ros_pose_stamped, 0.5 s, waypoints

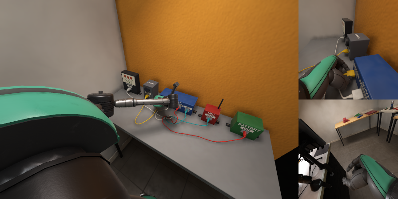R 608 -402 241, 77 -13 -63, -28 -95 -15, 10, tips 15 29 124, 15 65 125, 7 44 74, -10 40 66, -21 39 60. L 552 402 47, 56 16 -81, 27 -96 -1, 3, tips 11 -38 122, 15 -66 125, 7 -45 63, -10 -41 57, -22 -41 52. Base. Head 43 38. Camera 82 59 553, 55 54 -64, 69 -73 -3
right_pose: {position: {x: 0.6085, y: -0.4019, z: 0.2410}, orientation: {x: -0.887, y: 0.162, z: -0.433, w: 0.004}}
right_gripper: {position: 0.0099}
right_thumb: {thumb_x: 0.0154, thumb_y: 0.0293, thumb_z: 0.1240}
right_index: {index_x: 0.0155, index_y: 0.0645, index_z: 0.1254}
right_middle: {middle_x: 0.0067, middle_y: 0.0437, middle_z: 0.0740}
right_ring: {ring_x: -0.0098, ring_y: 0.0403, ring_z: 0.0659}
right_little: {little_x: -0.0215, little_y: 0.0390, little_z: 0.0596}
left_pose: {position: {x: 0.5516, y: 0.4015, z: 0.0469}, orientation: {x: -0.943, y: -0.126, z: -0.305, w: 0.046}}
left_gripper: {position: 0.0027}
left_thumb: {thumb_x: 0.0113, thumb_y: -0.0376, thumb_z: 0.1219}
left_index: {index_x: 0.0148, index_y: -0.0661, index_z: 0.1254}
left_middle: {middle_x: 0.0068, middle_y: -0.0445, middle_z: 0.0634}
left_ring: {ring_x: -0.0102, ring_y: -0.0414, ring_z: 0.0567}
left_little: {little_x: -0.0216, little_y: -0.0406, little_z: 0.0518}
base: {forward: 0.0000, left: 0.0000, turn_left: 0.000}
head: {pan: 0.756, tilt: 0.655}

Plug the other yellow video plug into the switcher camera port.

right_pose: {position: {x: 0.6108, y: -0.4018, z: 0.2396}, orientation: {x: -0.887, y: 0.162, z: -0.432, w: 0.004}}
right_gripper: {position: 0.0103}
right_thumb: {thumb_x: 0.0155, thumb_y: 0.0294, thumb_z: 0.1241}
right_index: {index_x: 0.0153, index_y: 0.0639, index_z: 0.1254}
right_middle: {middle_x: 0.0066, middle_y: 0.0439, middle_z: 0.0736}
right_ring: {ring_x: -0.0099, ring_y: 0.0404, ring_z: 0.0657}
right_little: {little_x: -0.0214, little_y: 0.0391, little_z: 0.0595}
left_pose: {position: {x: 0.5630, y: 0.3996, z: 0.0464}, orientation: {x: -0.942, y: -0.134, z: -0.306, w: 0.043}}
left_gripper: {position: 0.0000}
left_thumb: {thumb_x: 0.0223, thumb_y: -0.0706, thumb_z: 0.1049}
left_index: {index_x: 0.0249, index_y: -0.0210, index_z: 0.1003}
left_middle: {middle_x: 0.0068, middle_y: -0.0447, middle_z: 0.0630}
left_ring: {ring_x: -0.0102, ring_y: -0.0434, ring_z: 0.0557}
left_little: {little_x: -0.0212, little_y: -0.0407, little_z: 0.0516}
base: {forward: 0.0002, left: 0.0000, turn_left: 0.000}
